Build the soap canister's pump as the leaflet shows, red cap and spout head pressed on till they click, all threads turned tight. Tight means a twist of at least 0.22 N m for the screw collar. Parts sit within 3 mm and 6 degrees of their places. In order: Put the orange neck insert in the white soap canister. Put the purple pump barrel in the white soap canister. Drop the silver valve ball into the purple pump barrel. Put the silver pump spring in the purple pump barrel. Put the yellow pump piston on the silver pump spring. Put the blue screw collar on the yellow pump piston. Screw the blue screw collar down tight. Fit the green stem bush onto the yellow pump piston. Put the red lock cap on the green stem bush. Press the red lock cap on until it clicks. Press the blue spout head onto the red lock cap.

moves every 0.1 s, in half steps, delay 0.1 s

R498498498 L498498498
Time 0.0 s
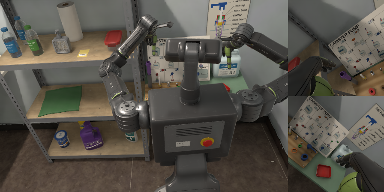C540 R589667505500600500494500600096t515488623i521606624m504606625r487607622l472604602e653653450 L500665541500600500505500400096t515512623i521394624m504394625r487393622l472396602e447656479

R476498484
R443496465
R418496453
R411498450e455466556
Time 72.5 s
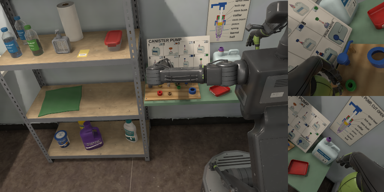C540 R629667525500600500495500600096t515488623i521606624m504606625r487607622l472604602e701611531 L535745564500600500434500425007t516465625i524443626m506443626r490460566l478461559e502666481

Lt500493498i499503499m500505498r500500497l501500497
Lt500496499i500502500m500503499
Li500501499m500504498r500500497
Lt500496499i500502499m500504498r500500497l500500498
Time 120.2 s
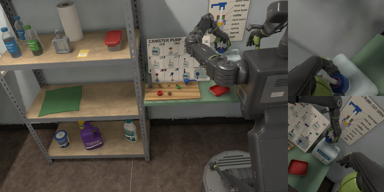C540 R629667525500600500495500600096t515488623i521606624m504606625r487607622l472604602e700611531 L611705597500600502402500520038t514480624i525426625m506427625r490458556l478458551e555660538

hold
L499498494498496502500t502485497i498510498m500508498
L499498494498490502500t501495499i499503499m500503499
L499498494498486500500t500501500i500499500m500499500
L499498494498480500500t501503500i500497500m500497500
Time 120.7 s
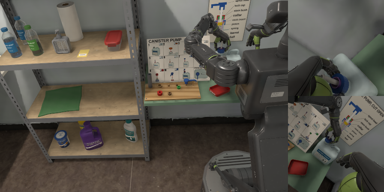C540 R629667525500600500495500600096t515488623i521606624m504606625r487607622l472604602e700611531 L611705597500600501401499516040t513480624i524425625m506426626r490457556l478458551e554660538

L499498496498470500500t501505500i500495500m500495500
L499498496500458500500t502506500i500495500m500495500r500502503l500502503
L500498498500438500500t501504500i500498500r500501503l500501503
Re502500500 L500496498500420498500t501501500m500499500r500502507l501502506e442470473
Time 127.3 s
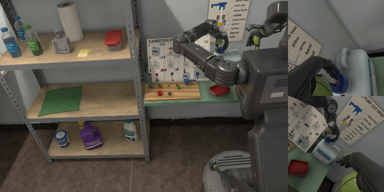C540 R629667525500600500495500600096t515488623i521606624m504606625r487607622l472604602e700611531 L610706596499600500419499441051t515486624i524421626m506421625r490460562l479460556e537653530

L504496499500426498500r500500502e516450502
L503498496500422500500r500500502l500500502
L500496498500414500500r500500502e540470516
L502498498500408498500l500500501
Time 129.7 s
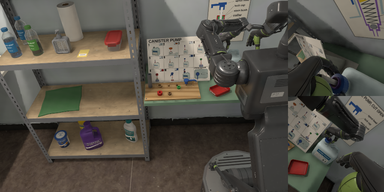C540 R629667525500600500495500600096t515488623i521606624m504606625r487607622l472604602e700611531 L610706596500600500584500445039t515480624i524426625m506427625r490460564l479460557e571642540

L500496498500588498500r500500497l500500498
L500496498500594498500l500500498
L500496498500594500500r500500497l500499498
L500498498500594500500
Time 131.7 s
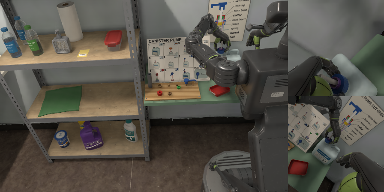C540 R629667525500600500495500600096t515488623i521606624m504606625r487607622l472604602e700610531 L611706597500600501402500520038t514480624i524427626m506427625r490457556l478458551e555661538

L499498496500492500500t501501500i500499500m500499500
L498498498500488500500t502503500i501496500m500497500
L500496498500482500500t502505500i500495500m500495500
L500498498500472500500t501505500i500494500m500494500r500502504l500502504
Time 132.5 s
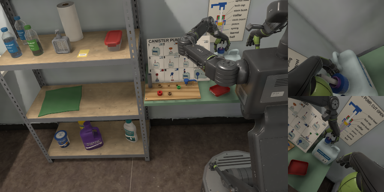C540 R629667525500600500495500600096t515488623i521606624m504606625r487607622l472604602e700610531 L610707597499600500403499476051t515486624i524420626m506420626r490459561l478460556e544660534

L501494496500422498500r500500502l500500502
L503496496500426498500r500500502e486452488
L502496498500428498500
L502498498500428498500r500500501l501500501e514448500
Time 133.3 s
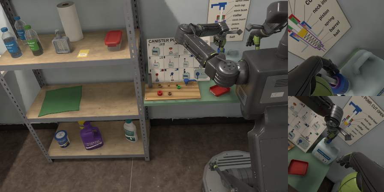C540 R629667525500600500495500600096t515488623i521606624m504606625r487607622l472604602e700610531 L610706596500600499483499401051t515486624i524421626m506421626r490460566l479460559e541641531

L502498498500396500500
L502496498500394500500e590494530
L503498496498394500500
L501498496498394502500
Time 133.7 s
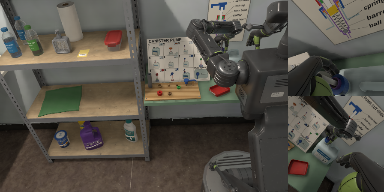C540 R629667525500600500495500600096t515488623i521606624m504606625r487607622l472604602e700610531 L610706597501600501555500417051t515486624i524421626m506421626r490460566l479461560e557639536

L501500496498396502500e598528519
L503500494498426500500
L503500494498468500500
L501498496498492500500
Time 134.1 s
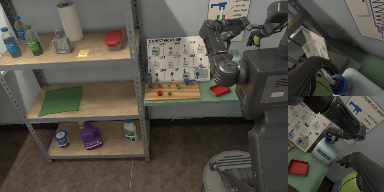C540 R630667525500600500495500600096t515488623i521606624m504606625r487607622l472604602e700610531 L611706597500600501593500464051t515486624i524421626m506421626r490460566l479461560e574643540

hold
Lt500498501i500503500m500503500
L500500498500504500500t500495501i500505500m500505500
L500498498500508500500t500495500i500505500m500505500
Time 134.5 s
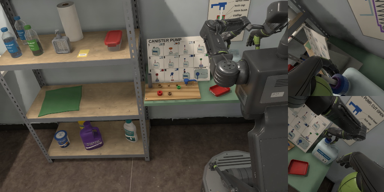C540 R629667525500600500495500600096t515488623i521606624m504606625r487607622l472604602e700610531 L611706596500600500594500465048t515486625i524422626m506422626r490460566l479461560e576643540

L498498498500512500500t500495500i500506500m500505500
L498498498500516500500t500495500i500501500m500500499
L500498498500524500500t500492499i499505499m500504499r500500499l500500499
L500498498500536500500t501479495i499510498m500509497r500500497l501500498
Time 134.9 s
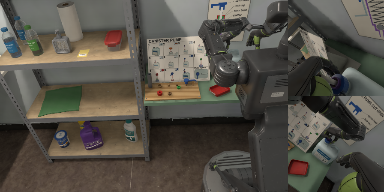C540 R629667525500600500495500600096t515488623i521606624m504606625r487607622l472604602e700610531 L611707596500600500590500456042t516482625i524425626m506425625r490460566l479461560e573643540

L500498498502556500500t502470491i498517496m500515495l501500497
L500496498502576500500t502469490m500515495r500500497
L498496498500588500500t502469490i498518496m500517495r500500497l501499497
L498496498500592500500r500500497
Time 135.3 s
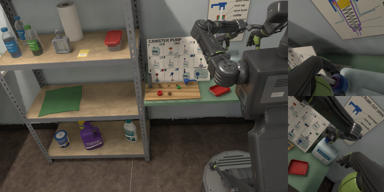C540 R629667525500600500495500600096t515488623i521606624m504606625r487607622l472604602e700610531 L611707596500600500560500420038t516479624i524426626m506426625r490460563l479461557e563641538

L500496498500592498500r500500497l501499498
L500496498500592498500m499516495r500500497l500500498
L500498498500592500500
L500498498500592500500r500499497l500500498
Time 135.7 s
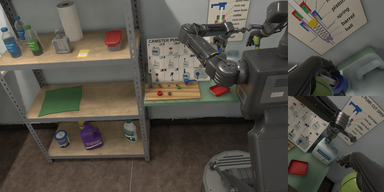C540 R629667525500600500495500600096t515488623i521606624m504606625r487607622l472604602e700610531 L611707596500600499495499400038t516480624i524426626m506426625r490460559l479460554e546643533

L500496498500588500500
L500496498500578500500
L500496498500564500500t501469490r500499499l500499499
L500496498500552500500
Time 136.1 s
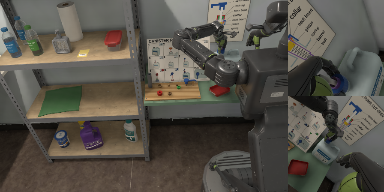C540 R629667525500600500495500600096t515488623i521606624m504606625r487607622l472604602e700610531 L610707596499600500439499421038t516480624i523426626m506426625r490459557l479460552e537647530

L500496498500544500500
L500496498500540500500r499499499l500499499
L500496498500540500500
L500498498500540500500
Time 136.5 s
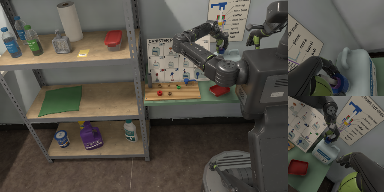C540 R629667525500600500495500600096t515488623i521606624m504606625r487607622l472604602e700610531 L610707596499600500417499445038t517480624i523426626m505427625r490458556l478459551e537653530

L501498496500540500500
L501498496500540502500t497469490i499519495r500499500
L503498496500538502500
L503498494500528500500
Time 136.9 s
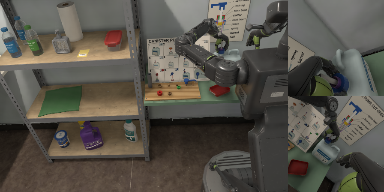C540 R629667525500600500495500600096t515488623i521606624m504606625r487607622l472604602e700610531 L610707597499600501405499470037t521479624i523426626m505428625r490458556l478458551e541658532

L501498496500494500500t492469490m501513495
hold
hold
hold
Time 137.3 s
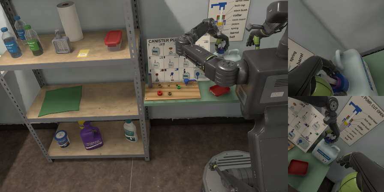C540 R629667525500600500495500600096t515488623i521606624m504606625r487607622l472604602e700610531 L610707597499600501405500470037t519479624i524426626m505428625r490457556l478458551e541658532

Lt492469490i498518496
L500496498t496477494i499514497m501511497
Lt497492498i500505499m501504499
L500494498t500501500i500499500m500499500
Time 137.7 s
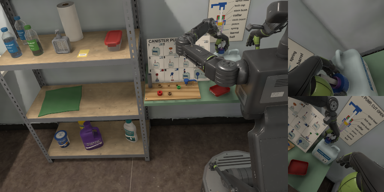C540 R629667525500600500495500600096t515488623i521606624m504606625r487607622l472604602e700610531 L610707597499600500405499470037t520480624i524426626m505428625r490457556l478458551e541658532

Lt500503500i500497500m500497500
Lt499505500i500495500m500495500
Lt497507500i500494500m501493500r500500503l500501504
Lt496504500i500497500m501496500r500501504l500501503
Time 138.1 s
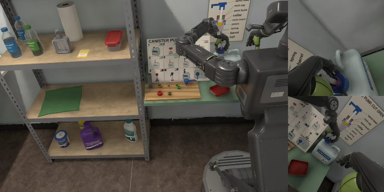C540 R629667525500600500495500600096t515488623i521606624m504606625r487607622l472604602e700610531 L610706597499600500404499471046t520484624i524422626m505424625r490457556l478458551e541658532

L502494498t497499500i500502500m501500500r500502507l501502506
L502470498t498497500r500501504l500501503
L500440498r500499503l500500503
L500412498t499499500r500500502l500500502e508456503
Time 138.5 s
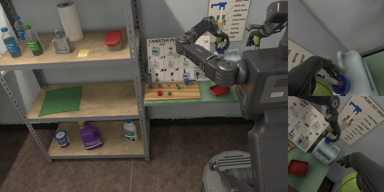C540 R629667525500600500495500600096t515488623i521606624m504606625r487607622l472604602e700610531 L610702597499600500404499471047t516485624i524422626m506422625r490459563l478460557e542657532

L499404496r500500502e508450501
L488416488500486500500e487458490
L473440482500470500500r500500501l501500501e463466476
L457470475500464500500r500501501e447474463
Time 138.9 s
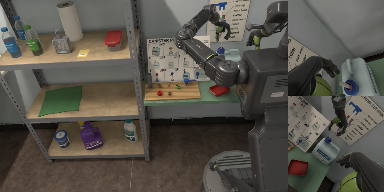C540 R629667525500600500495500600096t515488623i521606624m504606625r487607622l472604602e700610531 L608685596499600501407499464047t515484624i524422626m506422625r490459564l478461558e541648531

L450492472500464500500
L450504470500464500500r500501501
L452508470500464500500
L454516473500464500500
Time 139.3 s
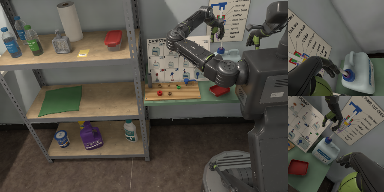C540 R629667525500600500495500600096t515488623i521606624m504606625r487607622l472604602e700610531 L598683590499600500420499440047t515484624i524422626m506422625r490460566l479460559e529644523

L458518473500464500500
L460520473500464500500
L461518476500464500500
L461518476500464500500e475496468
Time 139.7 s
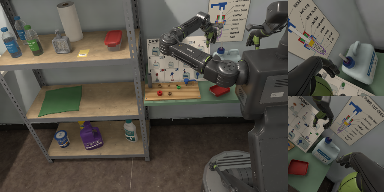C540 R629667525500600500495500600096t515488623i521606624m504606625r487607622l472604602e700610531 L588688584499600500439500421047t515484624i524422626m506422625r490460566l479460559e519644514

L461520476500464500500e477496468
L463522478500464500500
L465522478498462500500
L465522478498462500500
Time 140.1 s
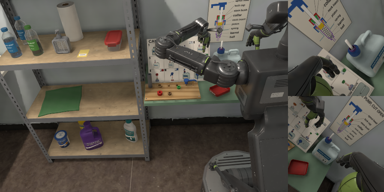C540 R629667525500600500495500600096t515488623i521606624m504606625r487607622l472604602e701611531 L579693580499600500463500407047t515484624i524422626m506422625r490460566l479460559e514644506

L465524478500464500500
L465524478500464500500
L467524479500464502500
L467524479500464502500
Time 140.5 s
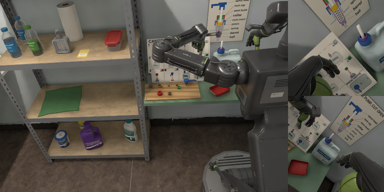C540 R629667525500600500495500600096t515488623i521606624m504606625r487607622l472604602e701611531 L571698576500600500490500401047t515484624i524422626m506422625r490460566l479460559e510646502

L467526479500464500500
L467526479500464500500
L469526479500464500500e495502491
L469526479500464500500
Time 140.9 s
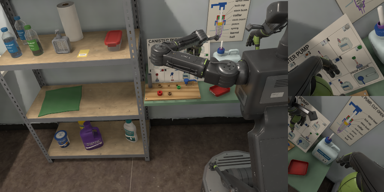C540 R629667525500600500495500600096t515488623i521606624m504606625r487607622l472604602e701611531 L564704571500600500517500401047t515484624i524422626m506422625r490460566l479460559e508649498

L469526481500464502500
L469530481498464502500
L469532479500464500500
L467530479500464500500
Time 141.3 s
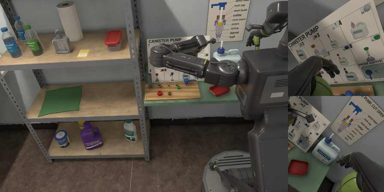C540 R629667525500600500495500600096t515488623i521606624m504606625r487607622l472604602e701611531 L556711567500600499543499410047t515484624i524422626m506422625r490460566l479460559e507651497

L467532479500464500500
L469532481500464502500
L471534481500464502500
L471538481500464500500
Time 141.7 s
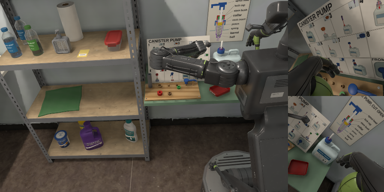C540 R629667525500600500495500600096t515488623i521606624m504606625r487607622l472604602e701611531 L549718563500600500565500424047t515484624i524422626m506422625r490460566l479460559e507654496

L469540481500464500500
L471542481500464500500e503512509
L473544482500464500500e506510511
L474548484500464500500
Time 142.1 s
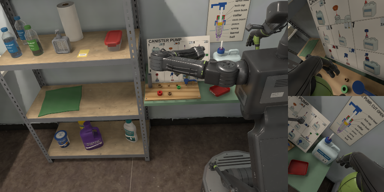C540 R629667525500600500495500600096t515488623i521606624m504606625r487607622l472604602e701610531 L542728560501600500583500445047t515484624i524422626m506422625r490460566l479460559e507657497

L478552484500464500500
L485548490500468502500
L491540493500476502500
L497522495500486500500
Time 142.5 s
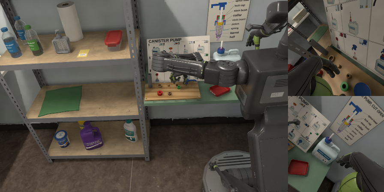C540 R629667525500600500495500600096t515488623i521606624m504606625r487607622l472604602e701610531 L538739557500600500595500467047t515484624i524422626m506422625r490460566l479460559e509661501

hold
L502498498
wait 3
L502496500
L504496501
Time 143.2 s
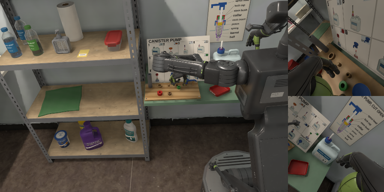C540 R629667525500600500495500600096t515488623i521606624m504606625r487607622l472604602e701610531 L537741557500600500596500471047t515484624i524422626m506422625r490460566l479460559e510663502

hold
L502496498
hold
hold
L502514500t500488500i500513500m500512500
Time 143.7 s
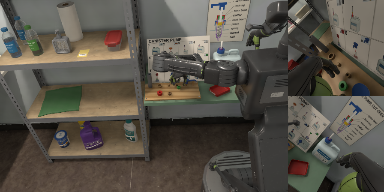C540 R629667525500600500495500600096t515488623i521606624m504606625r487607622l472604602e701610531 L538741557500600500596500471047t515484624i524422626m506422625r490460566l479460559e510663502

L502530500
L502530500t500488500i499514500m500513500
L502522500t500489500m500508500
Lt500496500i500507500m500506500
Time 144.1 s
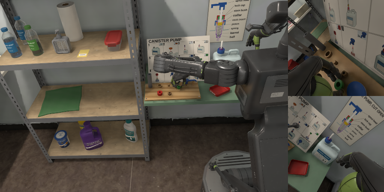C540 R629667525500600500495500600096t515488623i521606624m504606625r487607622l472604602e701610531 L538746557500600500596500471021t515472625i524436626m506435626r490460566l479460559e511665503

Lt500499499i500503499m500502499
Lt500495497i500504498m500504497r500500499l500500499
Lt501489496i499504498m500505497r500500497l500500497
hold
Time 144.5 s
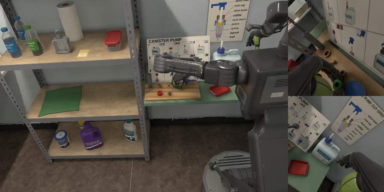C540 R629667525500600500495500600096t515488623i521606624m504606625r487607622l472604602e701610531 L538747557500600500596500471017t515471624i524440625m506437625r490460565l479460559e511666504

L502496498t500492498i499502499m500503499r500500497
Lm500504499r500500497l501499498
Ll501499498
Lr500500497l501499498
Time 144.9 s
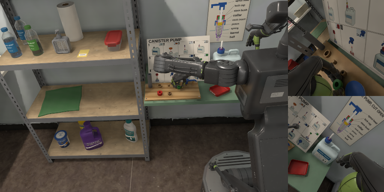C540 R629667525500600500495500600096t515488623i521606624m504606625r487607622l472604602e701610531 L538747557500600500596500471017t515470624i523440625m506437625r490460561l479460555e511666504

Lr500499497l500500498
L502492498
L504470499500506500500r500499498l500500498e495480495
L508444503502512498500
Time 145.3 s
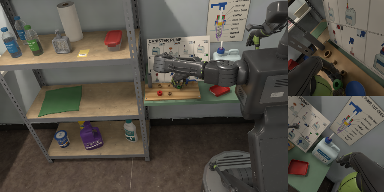C540 R629667525500600500495500600096t515488623i521606624m504606625r487607622l472604602e701610531 L538746557500600500596500470017t515470624i523440625m506437625r490459558l479460553e511666503

L521422511503518496500
L539414520503524496500r500499499l500499499
L556420529503528496500
L569432535503532494500
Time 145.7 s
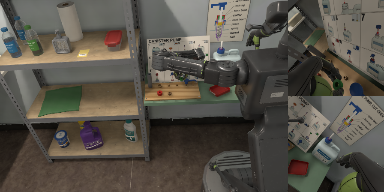C540 R629667525500600500495500600096t515488623i521606624m504606625r487607622l472604602e701610531 L544730561503600502590498456017t515470624i523440625m506437625r490459557l478459552e509659501

L577440538503534492500r499499499e520474529
L577448538503534492500e521472532
L573452536501534494500
L571454535501534494500
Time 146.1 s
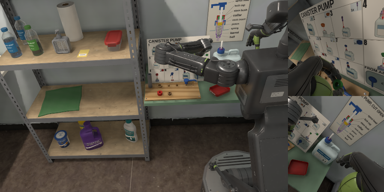C540 R629667525500600500495500600096t515488623i521606624m504606625r487607622l472604602e700610531 L560718569508600502576495435017t515470624i523440625m506437625r490458556l478458551e513654507

L572454533501534492500
L570454533501534492500
L566454533501534492500
L564454532501532492500
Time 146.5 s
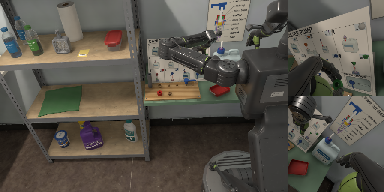C540 R629667525500600500495500600096t515488623i521606624m504606625r487607622l472604602e700610531 L575709577513599499557492418017t515470624i523440625m506437625r490458556l478458551e518650513

L564452532501532492500e525478522
L564450532499534492500
L564448532499534492500
L563448534499534492500
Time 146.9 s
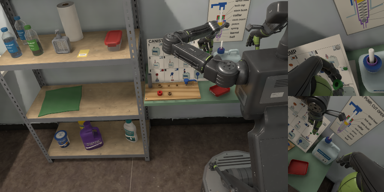C540 R629667525500600500495500600096t515488623i521606624m504606625r487607622l472604602e700611531 L588699584519598494534488407017t515470624i523440625m506437625r490458556l478458551e524646519

L561448536497534493500
L561446536497532493500
L560448534499530494500
L554456531499528494500
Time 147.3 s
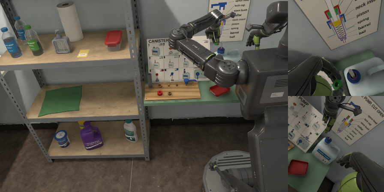C540 R629667525500600500495500600096t515488623i521606624m504606625r487607622l472604602e700610531 L602688592521597487510485402017t515470624i523440625m506437625r490458556l478458551e532644525

L541474525499520496500
L528492516500514498500e524496514
L513500508
hold
